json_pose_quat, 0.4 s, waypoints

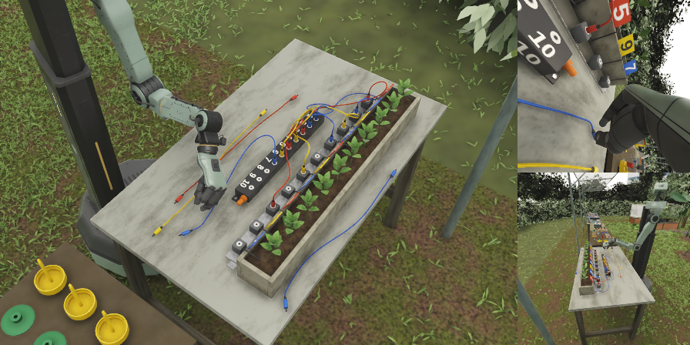R 44 -597 869, -63 -4 -78, 5 -100 1, 2, tips 20 41 148, 21 72 149, 8 53 88, -13 48 79. Base. Camera -380 -1541 2270, 36 52 -77, 83 -56 0
{"arm": {"position": [0.044, -0.597, 0.869], "rotation": [0.012, 0.943, 0.023, -0.333], "gripper": 0.002, "thumb": [0.020, 0.041, 0.148], "index": [0.021, 0.072, 0.149], "middle": [0.008, 0.053, 0.088], "ring": [-0.013, 0.048, 0.079]}, "base": [0.000, 0.000, 0.000]}

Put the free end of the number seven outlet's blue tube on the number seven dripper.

{"arm": {"position": [-0.013, -0.625, 0.860], "rotation": [-0.017, 0.868, -0.054, -0.493], "gripper": 0.007, "thumb": [0.020, 0.038, 0.149], "index": [0.021, 0.075, 0.150], "middle": [0.008, 0.053, 0.089]}}
